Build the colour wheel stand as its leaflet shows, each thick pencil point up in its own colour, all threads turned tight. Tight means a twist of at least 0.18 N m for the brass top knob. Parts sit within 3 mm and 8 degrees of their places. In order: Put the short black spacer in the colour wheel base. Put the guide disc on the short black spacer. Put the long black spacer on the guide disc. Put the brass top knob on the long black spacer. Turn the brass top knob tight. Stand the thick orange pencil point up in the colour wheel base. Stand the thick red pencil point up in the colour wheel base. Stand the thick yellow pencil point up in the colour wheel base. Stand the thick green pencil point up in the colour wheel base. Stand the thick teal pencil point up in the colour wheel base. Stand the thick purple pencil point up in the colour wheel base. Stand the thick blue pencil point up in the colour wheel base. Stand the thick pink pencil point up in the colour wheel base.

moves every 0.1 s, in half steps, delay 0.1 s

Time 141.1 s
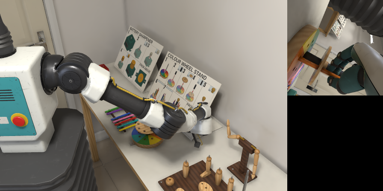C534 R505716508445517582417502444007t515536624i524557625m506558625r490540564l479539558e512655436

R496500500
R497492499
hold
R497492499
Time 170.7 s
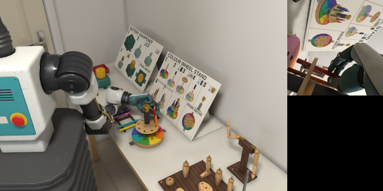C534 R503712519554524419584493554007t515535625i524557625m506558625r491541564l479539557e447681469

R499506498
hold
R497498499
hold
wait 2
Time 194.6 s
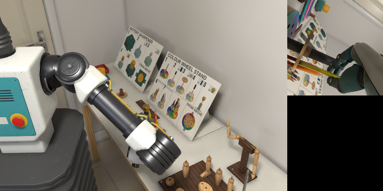C534 R497704499565509575426485566006t515535625i524555626m507557626r490541563l479539557e503648393

R502502519479500508500
R501502515485500505500
R500504509488500503500
R500510504492500502500
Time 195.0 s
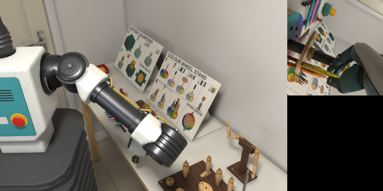C534 R498705502564521574427490567006t515535625i524555626m507557626r490541563l479539557e507644396

R499518503
R499524503498500501500
R497528504498500501500
R497524504
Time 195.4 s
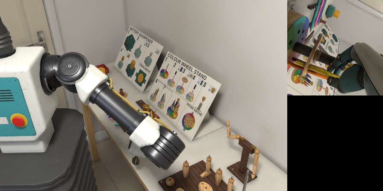C534 R498709503564523573427491567006t515535625i524555626m507557626r490541563l479539557e506646395

R498520501
R498512501
R498508501
hold
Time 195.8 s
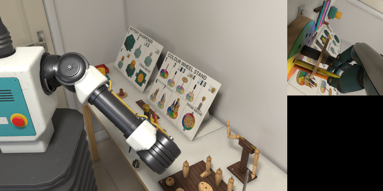C534 R498714503564524573427492567006t515535625i524555626m507557626r490541563l479539557e503650395

hold
hold
R497498504
R497500504
R497502504
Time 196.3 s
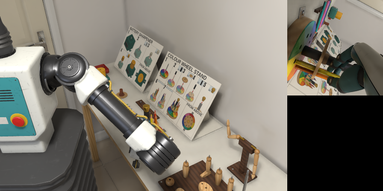C534 R498714503564524573427492567006t515535625i524555626m507557626r490541563l479539557e503650395

R498504501
R498506501
R498508501
R496502502
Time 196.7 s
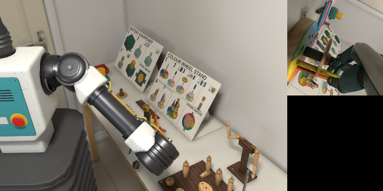C534 R498715503564524573427492567006t515535625i524555626m507557626r490541563l479539557e502651395

R498492501
hold
R499494503
hold
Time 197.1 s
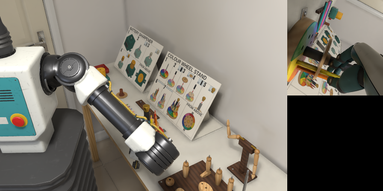C534 R498715503564524573427492567006t515535625i524555626m507557626r490541563l479539557e502651395

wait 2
R496504502
R496510502
R498512501
R499510503t501503499i499499499
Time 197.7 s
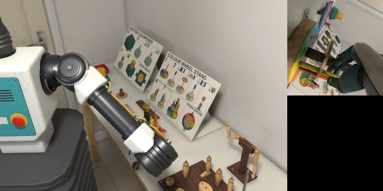C534 R498717503564524573427492567006t515535625i524555626m507557626r490541563l479539557e501652395

Rt500501500i500499500m500499500
Rt500499500i500501500m500501500
Rt500497500i500503500m500504500
Rt500495500i500505500m500506500
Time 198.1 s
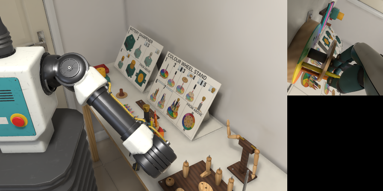C534 R498718503564524573427492567008t515534625i524556626m507557626r490541563l479539557e500654395

Rt500497500i500507500m500504500r500500501l500500501
Rt500500499i500504500m500501500r500500502l500500502
Ri499501499
R498498501
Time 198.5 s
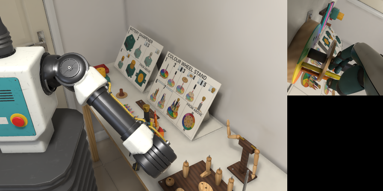C534 R498718503564524573427492567016t515531625i524562626m507562626r490541565l479539559e500654395

R488492493499500503500t500501500r500499501
R476486483495502504500t501500500i500501500
R464476480489508510500
R457470485481512516500
